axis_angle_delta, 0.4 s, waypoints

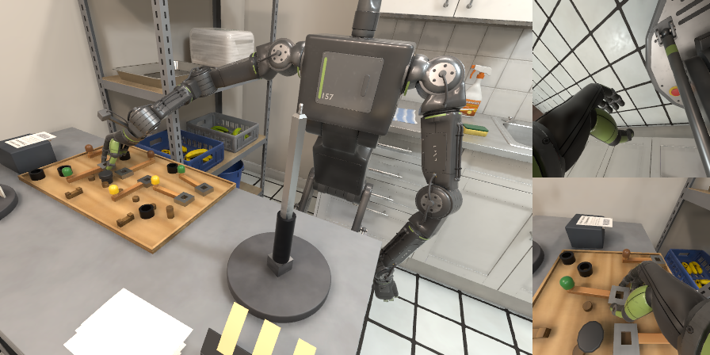R 448 -636 882, 46 -21 -86, -36 -93 3, 21, tips 15 21 124, 14 70 125, 7 44 68, -10 40 60, -21 40 55. L 44 282 462, -87 5 -49, -47 -40 79, 50, tips 15 -14 125, 21 -79 126, 4 -80 125, -12 -80 122, -28 -82 109. Base. Camera 904 159 1327, -77 -37 -51, -47 88 7

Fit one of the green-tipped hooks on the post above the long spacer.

right position: 1.0 2.7 6.1; rotation: 0.02 0.00 1.00 6.8; gripper: 0.6; thumb: 0.1 2.3 -0.6; index: 0.3 -2.2 -0.6; middle: 0.0 0.0 -0.4; ring: 0.0 0.1 -0.3; little: 0.0 0.1 -0.2
left position: 0.0 0.0 0.0; rotation: -0.97 -0.23 0.00 0.1; gripper: 5.0; thumb: 0.0 0.1 0.0; index: 0.0 0.0 0.0; middle: 0.0 0.1 0.0; ring: 0.0 0.0 0.0; little: 0.0 0.0 0.0
